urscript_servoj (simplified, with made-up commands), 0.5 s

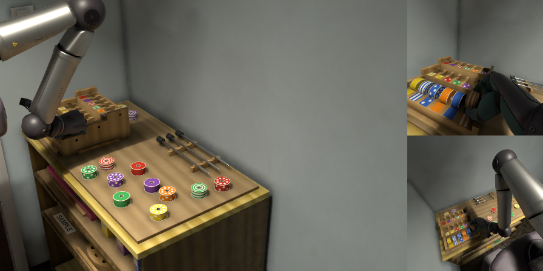R joints 9 77 6 132 -33 -85 13, 391 137 80, 25 57 -78, 94 5 34, 28, tips 14 16 125, 15 74 126, 7 44 65, -10 41 59, -21 41 53. Torso joints 721. Base. Camera -114 -1224 784, 54 70 -46, 79 -61 0
servoj([0.1646, 1.3441, 0.1062, 2.2997, -0.5825, -1.4870, 0.2204])
rq_move(180)
set_thumb([0.014, 0.016, 0.125])
set_index([0.015, 0.074, 0.126])
set_middle([0.007, 0.044, 0.065])
set_ring([-0.010, 0.041, 0.059])
set_little([-0.021, 0.041, 0.053])
set_torso([0.721])
set_base([0.000, 0.000, 0.0000])

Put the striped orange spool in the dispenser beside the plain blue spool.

servoj([0.1651, 1.2965, 0.1138, 2.3340, -0.5725, -1.4716, 0.2251])
rq_move(137)
set_thumb([0.014, 0.006, 0.125])
set_index([0.015, 0.087, 0.126])
set_middle([0.007, 0.044, 0.073])
set_ring([-0.010, 0.041, 0.062])
set_little([-0.021, 0.041, 0.055])
